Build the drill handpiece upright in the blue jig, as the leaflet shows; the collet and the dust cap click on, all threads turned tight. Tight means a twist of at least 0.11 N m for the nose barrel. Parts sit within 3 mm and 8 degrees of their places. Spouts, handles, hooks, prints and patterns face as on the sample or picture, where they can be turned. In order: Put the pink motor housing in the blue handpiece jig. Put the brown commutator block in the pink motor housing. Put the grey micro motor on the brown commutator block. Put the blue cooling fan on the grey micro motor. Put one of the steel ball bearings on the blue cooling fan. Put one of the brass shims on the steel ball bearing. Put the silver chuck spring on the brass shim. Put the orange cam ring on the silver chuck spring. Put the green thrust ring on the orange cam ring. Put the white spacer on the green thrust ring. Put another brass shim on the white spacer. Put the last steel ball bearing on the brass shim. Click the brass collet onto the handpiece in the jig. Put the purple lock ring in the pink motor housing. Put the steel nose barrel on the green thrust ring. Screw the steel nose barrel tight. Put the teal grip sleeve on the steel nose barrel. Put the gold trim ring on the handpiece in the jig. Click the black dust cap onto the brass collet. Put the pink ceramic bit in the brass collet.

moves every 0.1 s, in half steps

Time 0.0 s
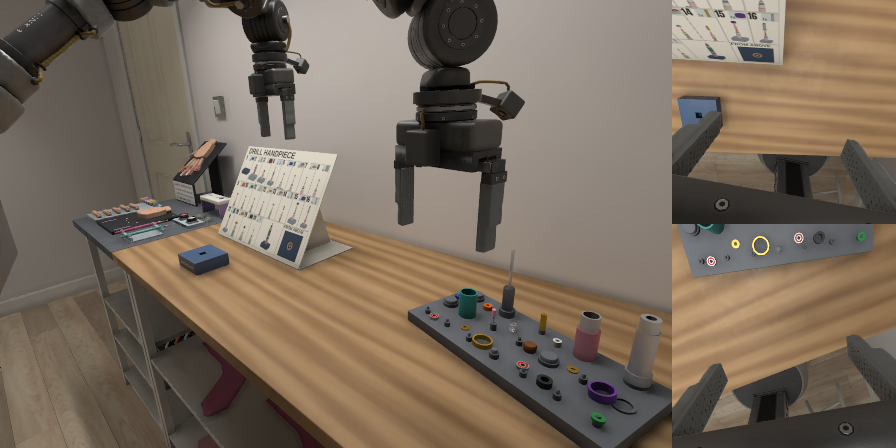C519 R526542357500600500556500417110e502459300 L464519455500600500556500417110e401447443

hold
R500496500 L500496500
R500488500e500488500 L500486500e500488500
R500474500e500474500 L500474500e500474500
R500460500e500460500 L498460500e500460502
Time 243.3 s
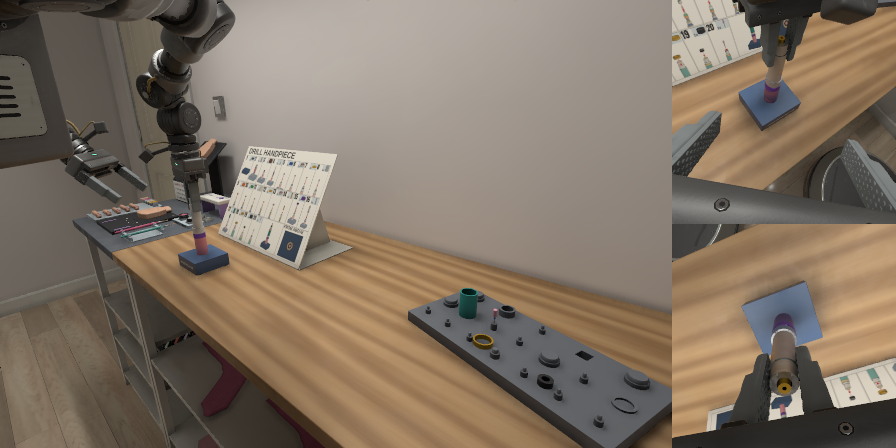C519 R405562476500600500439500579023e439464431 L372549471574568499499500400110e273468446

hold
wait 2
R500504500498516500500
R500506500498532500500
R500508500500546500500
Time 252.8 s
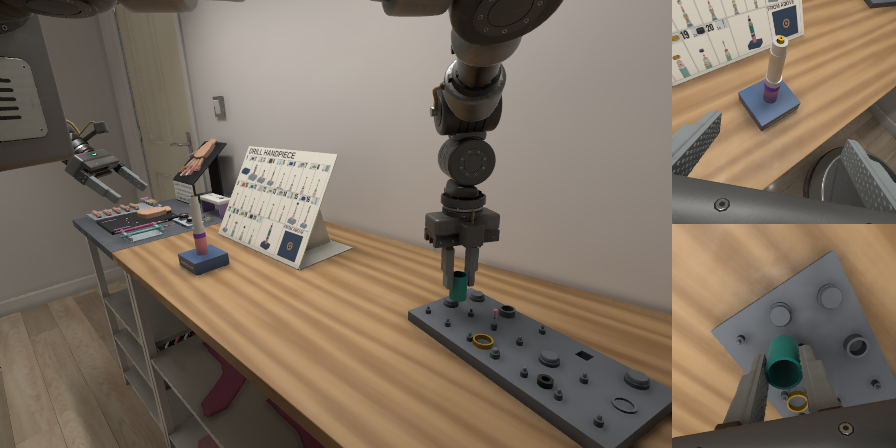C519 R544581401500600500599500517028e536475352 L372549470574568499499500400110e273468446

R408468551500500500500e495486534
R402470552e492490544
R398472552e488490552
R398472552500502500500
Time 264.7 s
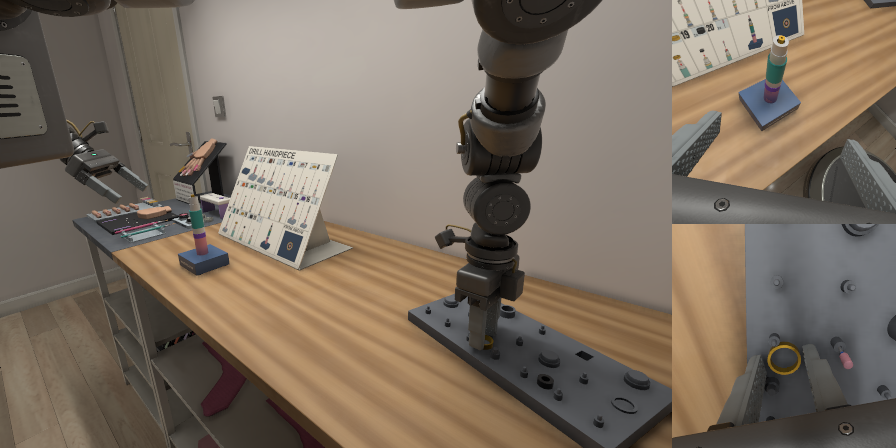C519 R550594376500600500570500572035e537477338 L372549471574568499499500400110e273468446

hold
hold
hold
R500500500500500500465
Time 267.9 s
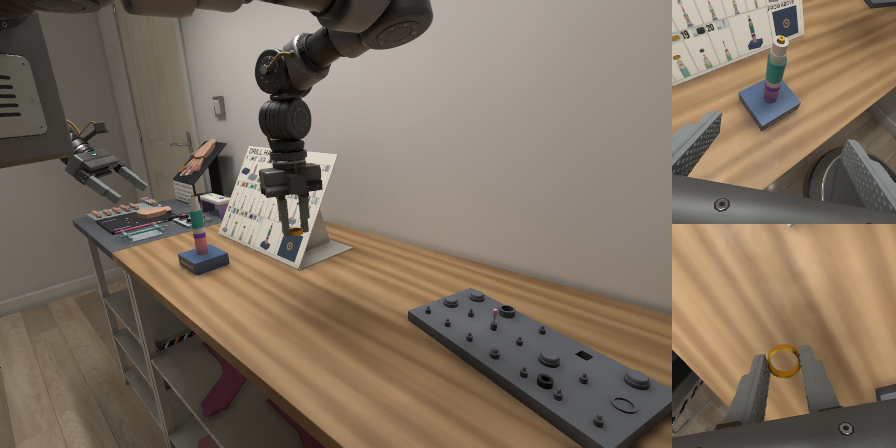C519 R471564431500600500591500541028e515470398 L372549471574568499499500400110e273468446

R403476564500512502500e419472579
R403474566502512500500e413468577
R403476566502514500500e409472571
R401474564502514500500e406486562
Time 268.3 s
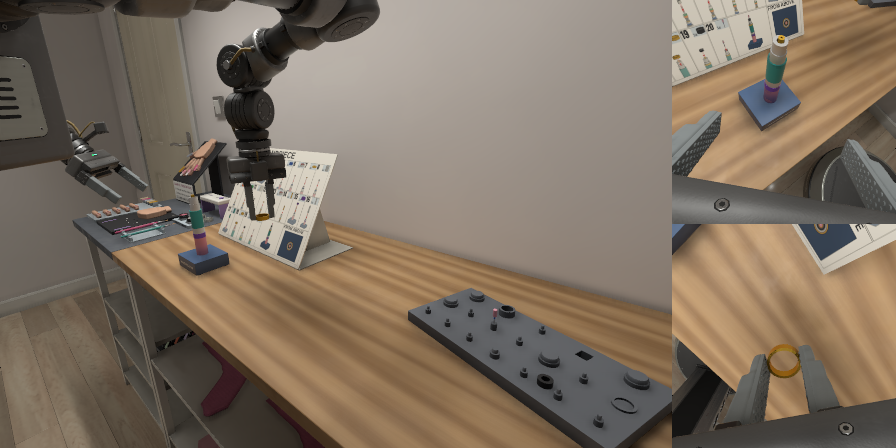C519 R452559444500600500595500533028e498465413 L372550470574568499499500400110e273468446

R401472566500512500500e402474558
R403474564500512500500e396468552
R405476566502514500500e390472546
R403476564502514500500
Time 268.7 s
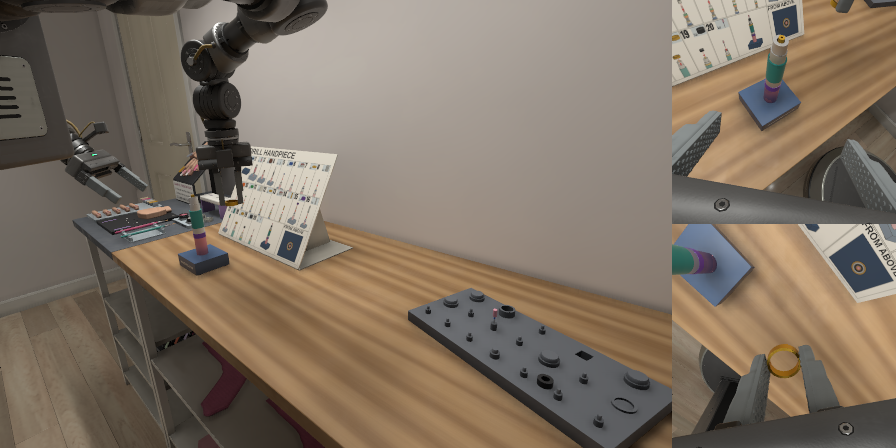C519 R433554457500600500597500524028e477460424 L372550471574568499499500400110e273468446

R403474566502512500500
R406476562500512502500
R412478559500512502500
R426480549500510500500
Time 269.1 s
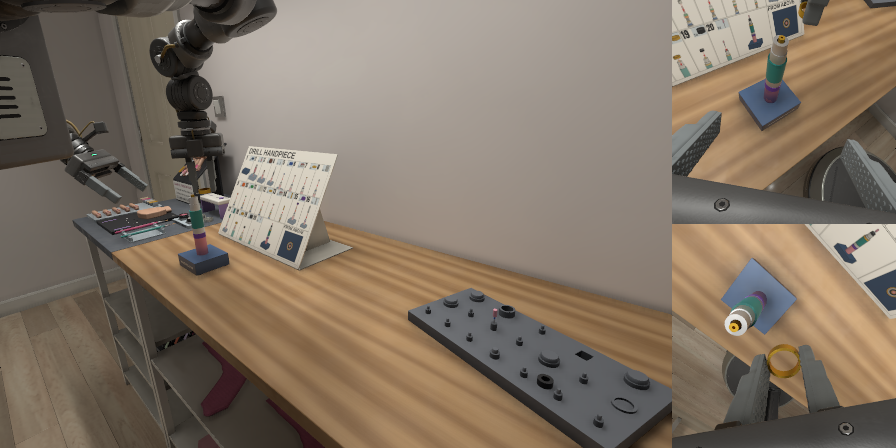C519 R414549470500600500599500515028e456459430 L372549471574568499499500400110e273468446

R445484536502508500500
R467490523
R483496513502502500500
R494498506
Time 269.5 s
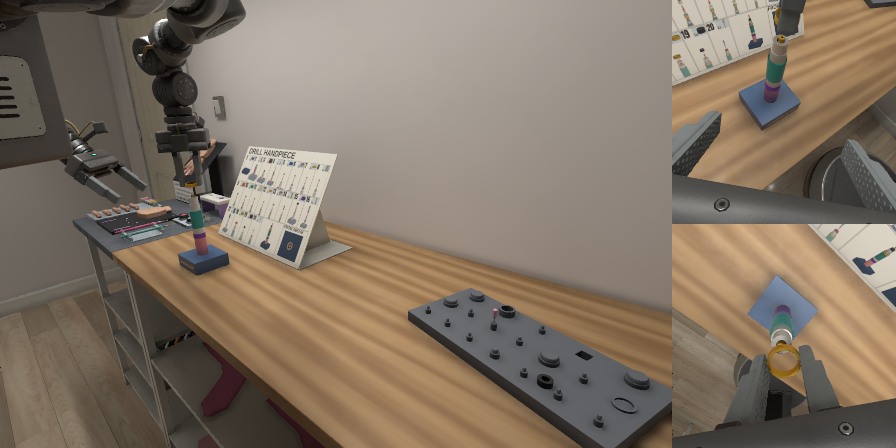C519 R406547476500600501599500512028e444459431 L372549471574568499499500400110e273468446

R498500502
hold
hold
hold
R500510500
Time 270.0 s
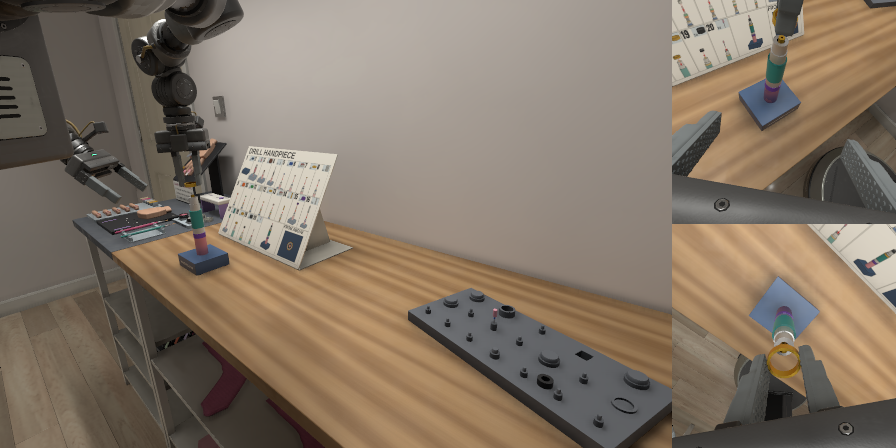C519 R406547476500600501599500512028e444459431 L372549471574568499499500400110e273468446

R500520500498500500500
R500528500
R500532500
R500536498
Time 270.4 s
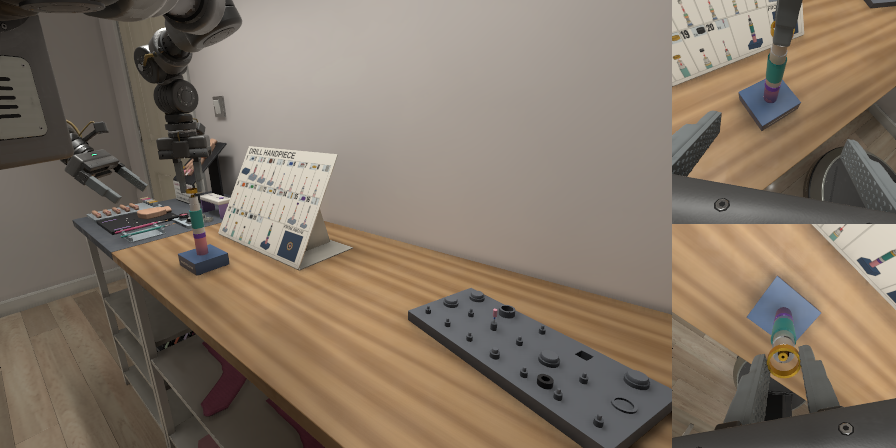C519 R406552476500600500599500512028e442463431 L372549471574568499499500400110e273468446

R500540498
R500538500
R500538500e492522500
R500534500e492516502
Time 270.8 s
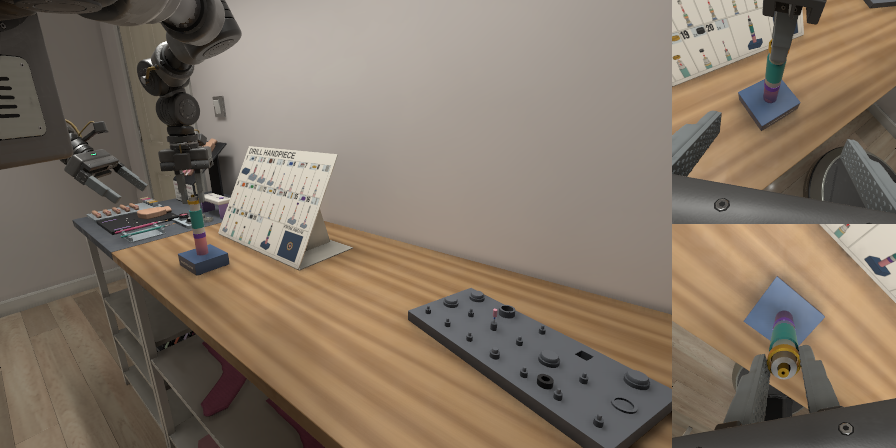C519 R406558476500600500599500512028e441468431 L372549470574568499499500400110e273468446

R500530500
R500524500
R500520498
hold
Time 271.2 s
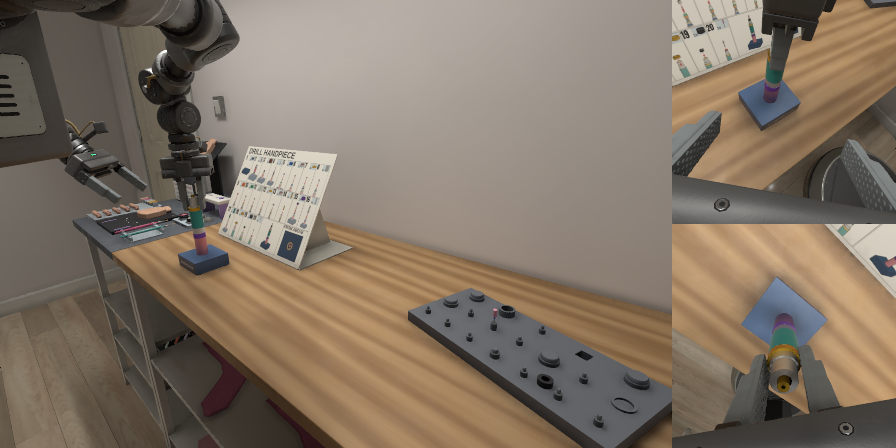C519 R406562476500600500599500512028e440469431 L372549470574568499499500400110e273468446

hold
hold
R500506500
R500502500
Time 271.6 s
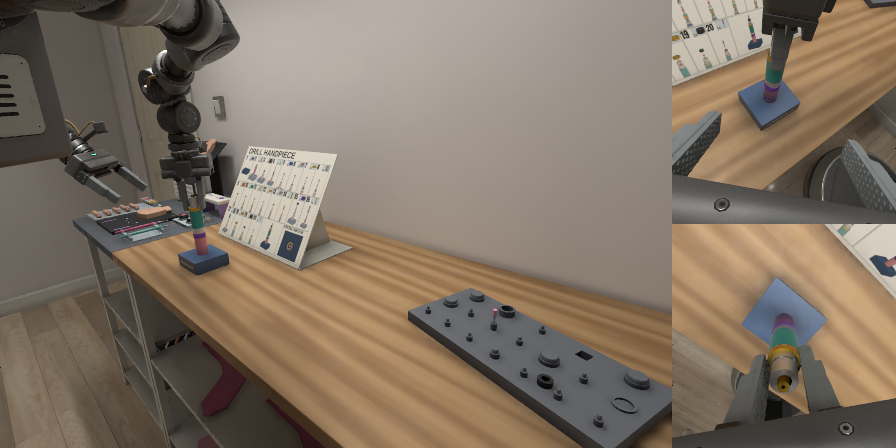C519 R406562476500600501599500512028e440469431 L372549470574568499499500400110e273468446

R500500500
R500500500500502500510
R500500498500502500508
R500500498500500500500
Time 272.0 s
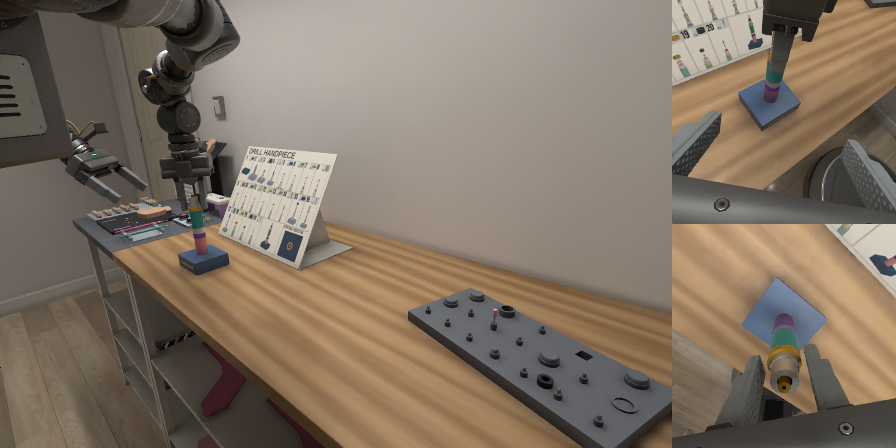C519 R405562476500600500599500511038e440469431 L372549471574568499499500400110e273468446

R502498500
hold
R502486500
R500472500
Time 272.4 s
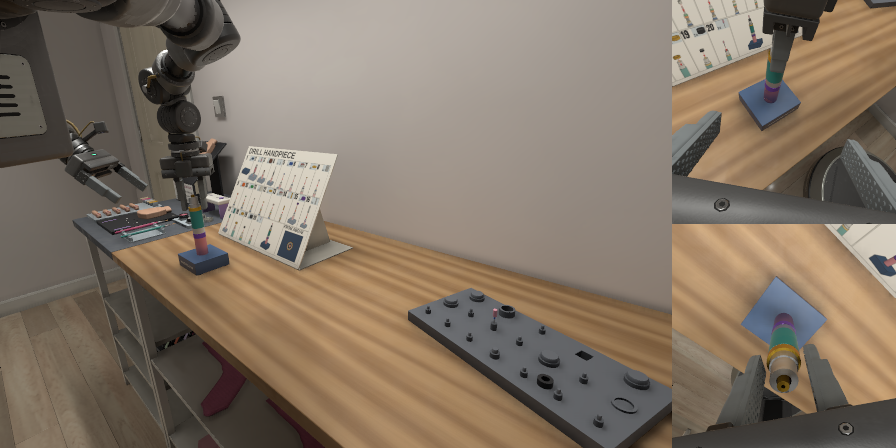C519 R406561476500600500599500511036e441469431 L372549471574568499499500400110e273468446

R500452500
R502440496
R515442487
R533456473
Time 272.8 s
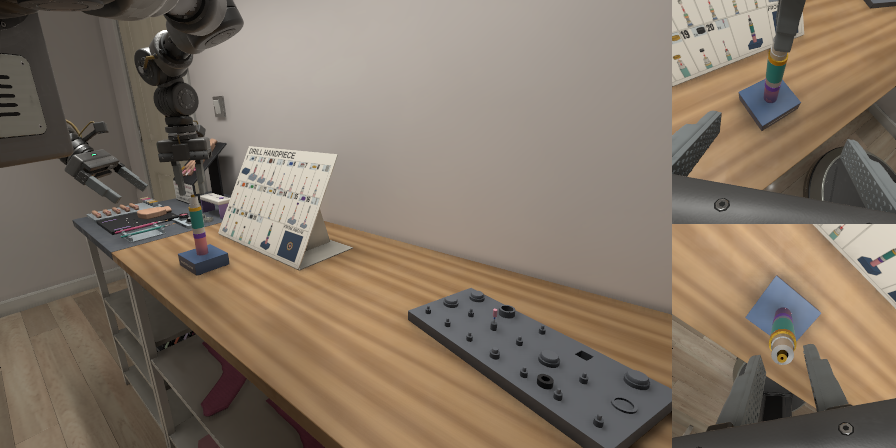C519 R406551475500600501599500511036e444462431 L372549471574568499499500400110e273468446

R562482454500498500500e590474491
R582500439498496500500
R595516430498496500500
R593522428500496502490
